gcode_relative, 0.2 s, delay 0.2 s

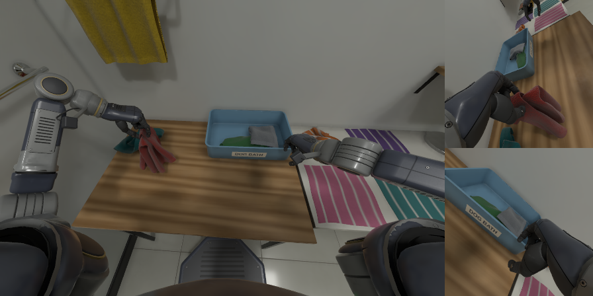R 422 -246 163, 12 4 -99, 98 12 13, 28, tips 15 17 124, 15 76 125, 6 44 74, -10 40 66, -21 39 59. L 477 292 213, 1 -9 -100, -34 94 -9, 7, tips 12 -32 123, 16 -63 125, 7 -45 63, -10 -43 56, -22 -42 51. Base. Head 0 52. Camera 108 0 614, 61 0 -79, 0 -100 0

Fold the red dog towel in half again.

T1 G91 G1 X2.1 Y-14.4 Z-1.4 A0.1 B0.0 C-1.3 S27.9
T2 G91 G1 X-3.6 Y-22.1 Z7.0 A-0.7 B0.7 C6.1 S0.0
